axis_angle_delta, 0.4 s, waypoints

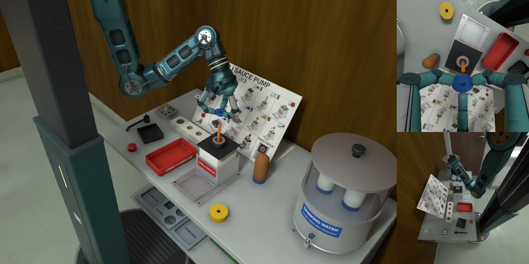R 283 -244 278, 1 0 -100, 9 100 0, 34, tips 0 -26 136, 22 12 136, -21 12 136. Base. Camera -382 -836 907, 54 56 -62, 72 -69 1

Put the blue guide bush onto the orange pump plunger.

position: 0.0 0.0 -0.9; rotation: -0.05 -0.15 0.99 0.3; gripper: 1.9; thumb: 0.0 0.3 -0.1; index: -0.3 -0.3 -0.1; middle: 0.3 -0.2 -0.1
base: 0.0 0.0 0.0
